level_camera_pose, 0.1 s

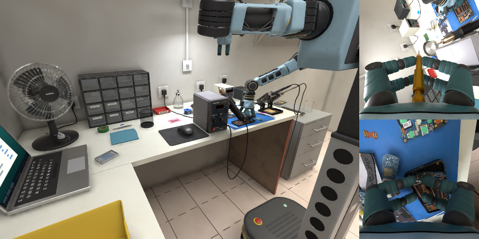R 412 463 1076, -7 99 -10, 14 -9 -99, 7, tips 19 -12 109, 19 11 108, -19 12 109, -19 -12 109. L 222 44 1002, 12 72 68, -13 69 -71, 4, tips 19 10 109, 19 -11 109, -19 -5 108, -19 6 107. Base. Camera 1214, -1 39 92, 100 2 0
R603616519493599490514491401007t500500500i500500500m500500500r500500500 L555511501512572568487569429004t500500500i500500500m500500500r500500500 B500500500

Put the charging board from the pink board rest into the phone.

R603616519493599490514491401000t500505500i500496501m500495500r500505500 L555511501512572568487569429000t500495497i501509493m500506496r500494496
